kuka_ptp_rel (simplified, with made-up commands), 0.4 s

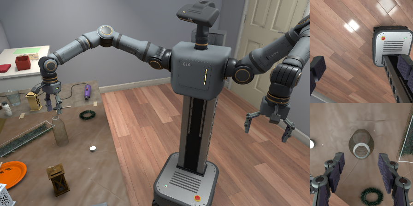R joints -27 118 70 128 -66 -20, 484 -604 221, 14 1 -99, 0 -100 -1, 55. L joints 0 137 117 134 -71 19, 402 336 319, 0 0 -100, 0 -100 0, 106. Torso joints 643. Camera 1093 231 807, -78 -36 -52, -42 91 0

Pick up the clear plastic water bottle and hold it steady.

R: PTP_REL {A1 -3.85, A2 0.86, A3 -0.68, A4 2.51, A5 2.96, A6 -1.08}
L: PTP_REL {A1 0.15, A2 -0.18, A3 0.09, A4 -0.15, A5 -0.11, A6 0.12}
